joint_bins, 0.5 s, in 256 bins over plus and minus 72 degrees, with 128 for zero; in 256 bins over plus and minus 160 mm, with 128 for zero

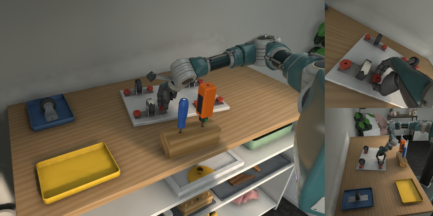R joints 76 69 -87 114 44 -86 106, 524 -327 40, 8 6 -99, 59 -81 0, 29, tips 17 26 124, 24 70 125, 6 70 125, -9 40 62, -21 39 56. Torso joints 609. Base. Camera 232 443 557, 30 -79 -54, -93 -37 3

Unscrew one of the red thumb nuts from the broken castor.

130 105 130 104 148 87 189 61 126 130 128 128 126 128 128 125 128 127 128 131 128 128 130 129 128 128 128
